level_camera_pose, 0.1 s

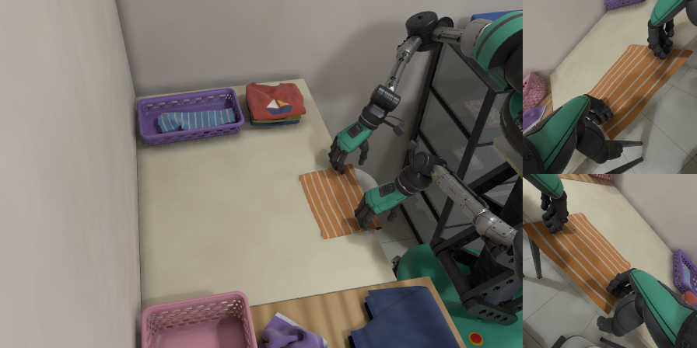R 260 992 1064, 9 99 6, -91 11 -39, 49, tips 15 15 124, 21 79 126, 4 79 125, -12 79 122, -28 81 109. L 303 993 864, 10 99 0, 99 -10 -3, 50, tips 15 -14 124, 21 -79 126, 4 -79 125, -13 -79 122, -27 -82 109. Base. Camera 1772, 0 69 72, 100 0 0
R565748516509599506409511461049t500500500i500500500m500500500r500500500l500500500 L576748466510599500599490497050t500500500i500500500m500500500r500500500l500500500 B500500500

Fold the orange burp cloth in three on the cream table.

R565749516502600502408502461048i500498500m500500501l500501500 L576749466502600500600498497041t501492500i500504500m500502500r500506500l500506500
